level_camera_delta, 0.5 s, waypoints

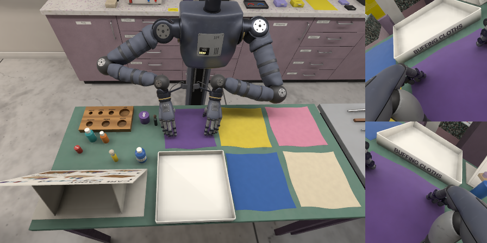R -22 804 573, 19 98 -3, 6 -4 -100, 96, tips 15 -13 123, 21 105 124, 3 106 126, -13 106 122, -28 102 103. L 139 806 582, -18 98 -4, -6 3 100, 96, tips 15 13 123, 21 -104 125, 4 -106 125, -13 -107 122, -28 -104 102. Base. Camera 826, 2 80 59, 100 -3 0

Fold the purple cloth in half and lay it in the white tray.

R500506500t500501500i500500500m500500500r500500500l500501500 L501506500t500500500i500498500m500500500r500500500l500501501 B500500500
